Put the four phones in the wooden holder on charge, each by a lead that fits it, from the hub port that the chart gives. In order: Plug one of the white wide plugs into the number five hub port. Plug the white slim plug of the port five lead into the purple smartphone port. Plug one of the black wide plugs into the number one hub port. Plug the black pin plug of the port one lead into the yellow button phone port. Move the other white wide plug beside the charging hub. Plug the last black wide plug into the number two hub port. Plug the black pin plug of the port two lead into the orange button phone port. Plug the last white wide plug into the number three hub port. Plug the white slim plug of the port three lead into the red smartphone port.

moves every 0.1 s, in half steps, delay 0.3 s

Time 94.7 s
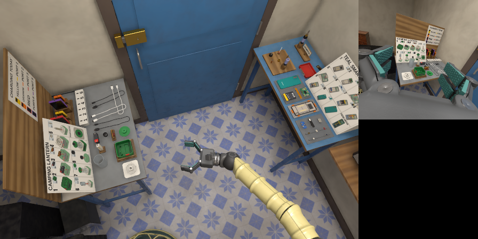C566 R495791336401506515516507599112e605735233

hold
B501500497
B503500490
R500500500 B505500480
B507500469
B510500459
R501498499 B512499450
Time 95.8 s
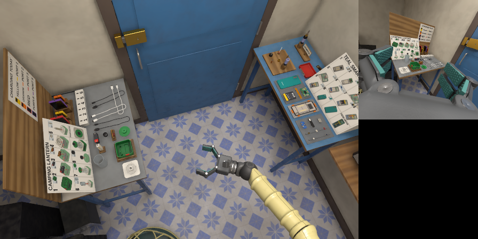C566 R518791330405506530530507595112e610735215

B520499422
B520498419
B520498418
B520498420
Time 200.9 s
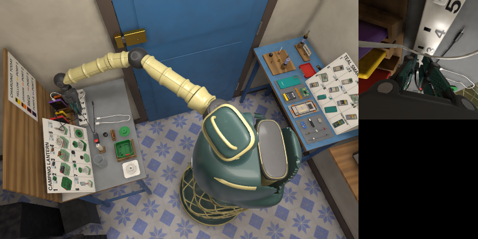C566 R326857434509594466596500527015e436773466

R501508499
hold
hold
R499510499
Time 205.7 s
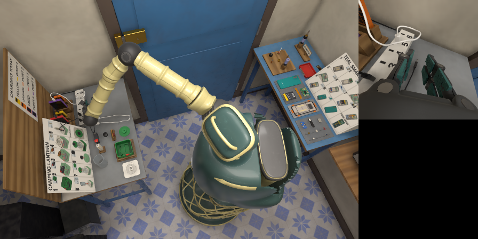C566 R344858445470556577593500537031e433740447

R493526516519510507500
R495532514519510507500
R495536511514508505500
R496530507509504503500
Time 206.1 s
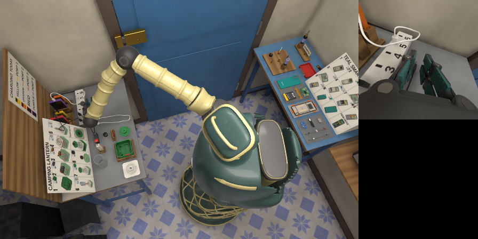C566 R343862449472548583595500532020e428745442

R499522504
R500514503
R500508500
hold
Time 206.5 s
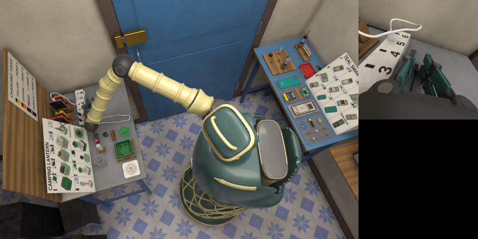C566 R342868451474541588596500528020e424751438

hold
R500504500499500499490
R500504500499500499490
R501504499500500500484
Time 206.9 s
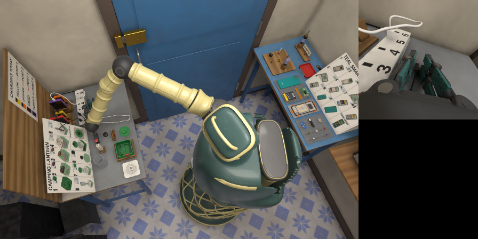C566 R342869451474541588596500528020e424753437

hold
hold
hold
hold
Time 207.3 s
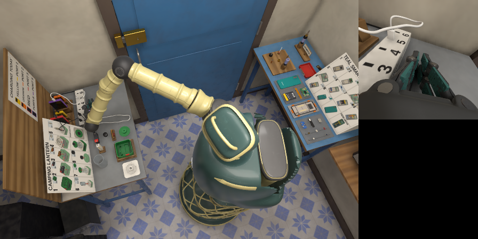C566 R342869451474540588596500528008e423753437

hold
R504486501499504501500
R509466503496508504500
R509440505495514509500
R504420510493522513500
R497404511489526517500
R492396512484528520500
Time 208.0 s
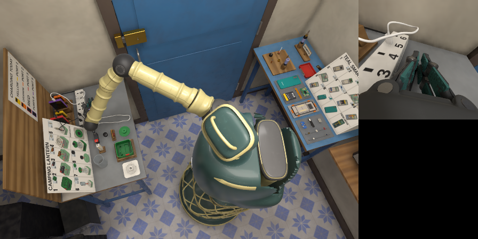C566 R343864451476542588597503525008e425751438

R489394517476528522500
R486396517472526523500
R481400517468524525500
R478406518464522526500
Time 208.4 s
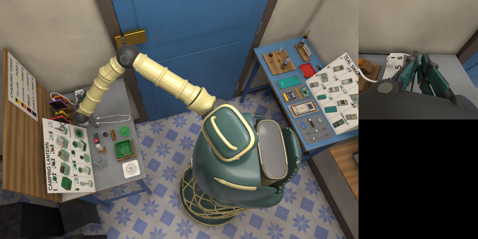C566 R342844454487548587598517505008e431741444

R478414518460520525500
R475420518457518525500
R472428518454518525500
R469436515451516525500
